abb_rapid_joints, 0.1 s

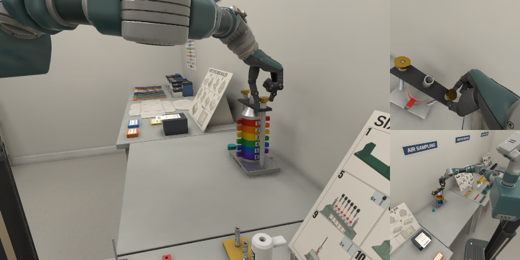R joints 67 70 -70 101 49 -70 63, 576 -373 240, 0 0 -100, 90 -45 0, 16, tips 14 25 124, 15 67 126, 6 46 82, -10 40 74, -22 40 66. Torso joints 751. Base. Camera -10 -833 388, 56 77 -31, 80 -60 -5
MoveAbsJ [66.7,69.8,-70.4,101.2,49.1,-69.8,62.7], vmax, fine, tool0;
g_MoveTo 16.2;
Set_thumb [14.1,25.4,124.5];
Set_index [15.0,67.2,125.6];
Set_middle [6.4,45.9,81.8];
Set_ring [-9.9,40.4,73.5];
Set_little [-21.6,40.2,65.8];
Set_torso [751.3];
Set_base [0.0,0.0,0.0];

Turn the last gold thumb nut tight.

MoveAbsJ [66.8,69.5,-70.3,101.1,49.1,-70.1,62.9], vmax, fine, tool0;
g_MoveTo 22.0;
Set_thumb [9.1,21.4,124.5];
Set_index [20.0,70.2,125.6];
Set_middle [6.3,45.9,81.9];
Set_ring [-9.9,40.5,72.8];
Set_little [-21.5,40.2,65.9];
Set_base [-0.1,0.0,0.1];
